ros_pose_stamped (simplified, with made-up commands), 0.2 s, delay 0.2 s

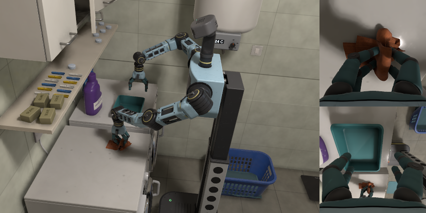R 438 -376 1051, 0 0 -100, -100 0 0, 94, tips 19 -55 131, 19 55 131, -19 55 131, -19 -55 131. L 496 -8 874, -1 0 -100, -100 7 1, 9, tips 18 34 130, 19 8 126, -19 5 128, -19 31 130. Base. Camera 187 1386 2106, 5 -83 -56, -99 -9 6
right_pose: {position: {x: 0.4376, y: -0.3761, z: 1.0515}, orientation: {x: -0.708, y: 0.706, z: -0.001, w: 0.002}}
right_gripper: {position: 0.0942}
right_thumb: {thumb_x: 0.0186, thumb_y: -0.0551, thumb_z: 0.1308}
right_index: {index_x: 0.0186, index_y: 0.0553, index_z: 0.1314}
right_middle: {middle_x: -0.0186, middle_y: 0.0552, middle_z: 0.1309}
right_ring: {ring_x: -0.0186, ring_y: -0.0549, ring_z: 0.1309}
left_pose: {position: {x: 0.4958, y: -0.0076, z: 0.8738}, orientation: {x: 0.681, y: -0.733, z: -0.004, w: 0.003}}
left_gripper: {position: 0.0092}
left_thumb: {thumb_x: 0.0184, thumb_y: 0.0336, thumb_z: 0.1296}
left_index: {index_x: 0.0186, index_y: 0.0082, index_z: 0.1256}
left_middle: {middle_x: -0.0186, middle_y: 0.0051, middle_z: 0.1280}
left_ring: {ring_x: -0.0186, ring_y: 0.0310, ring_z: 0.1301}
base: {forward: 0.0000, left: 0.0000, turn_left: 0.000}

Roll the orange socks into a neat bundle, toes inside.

right_pose: {position: {x: 0.4382, y: -0.3759, z: 1.0512}, orientation: {x: -0.708, y: 0.706, z: -0.001, w: 0.002}}
right_gripper: {position: 0.0947}
right_thumb: {thumb_x: 0.0186, thumb_y: -0.0553, thumb_z: 0.1308}
right_index: {index_x: 0.0186, index_y: 0.0557, index_z: 0.1313}
right_middle: {middle_x: -0.0186, middle_y: 0.0556, middle_z: 0.1308}
right_ring: {ring_x: -0.0186, ring_y: -0.0553, ring_z: 0.1309}
left_pose: {position: {x: 0.4998, y: -0.0073, z: 0.8700}, orientation: {x: 0.681, y: -0.732, z: -0.001, w: -0.002}}
left_gripper: {position: 0.0000}
left_thumb: {thumb_x: 0.0183, thumb_y: 0.0057, thumb_z: 0.1219}
left_index: {index_x: 0.0186, index_y: 0.0351, index_z: 0.1026}
left_middle: {middle_x: -0.0186, middle_y: 0.0356, middle_z: 0.1013}
left_ring: {ring_x: -0.0186, ring_y: -0.0116, ring_z: 0.1111}
